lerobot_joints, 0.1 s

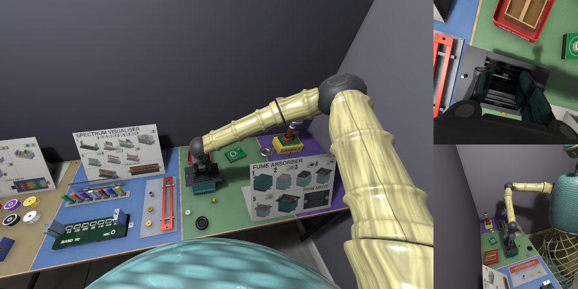R joints 99 11 58 108 -107 -57 -92, 635 138 132, 23 7 -97, 28 -96 0, 49. Torso joints 830. Base. Head 6 46. Camera 130 8 847, 69 7 -72, 10 -99 0
{"j1.pos": 99.2, "j2.pos": 10.7, "j3.pos": 57.7, "j4.pos": 108.5, "j5.pos": -107.3, "j6.pos": -56.5, "j7.pos": -91.9, "grip.pos": 44, "t1.pos": 829.7, "forward.pos": 0.0, "left.pos": 0.0, "turn_left.pos": 0.0, "pan.pos": 5.8, "tilt.pos": 45.8}

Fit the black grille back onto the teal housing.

{"j1.pos": 99.2, "j2.pos": 10.7, "j3.pos": 57.6, "j4.pos": 108.5, "j5.pos": -107.5, "j6.pos": -56.5, "j7.pos": -91.7, "grip.pos": 61, "t1.pos": 829.1, "forward.pos": 0.0, "left.pos": 0.0, "turn_left.pos": 0.0, "pan.pos": 5.9, "tilt.pos": 45.9}
